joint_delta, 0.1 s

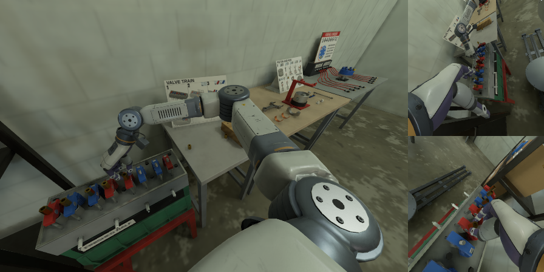R joints 93 32 -97 94 113 -54 -36, 522 -16 121, 0 -1 -100, 0 100 -1, 4, tips 14 33 125, 16 59 125, 7 44 63, -10 42 56, -22 42 51. L joints 64 64 -20 112 113 -102 -17, 410 284 321, 1 0 -100, -34 94 -1, 96, tips 15 12 123, 21 -106 124, 4 -106 125, -13 -107 122, -28 -104 102. Torso joints 630. Base. Head -40 40. Camera 116 -55 551, 59 -49 -65, -64 -77 0

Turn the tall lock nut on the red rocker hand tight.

R579517404585376622798496t503519493i503483493m500500499r500500500l500500500 L505498499497500496501500 T497 B500500500
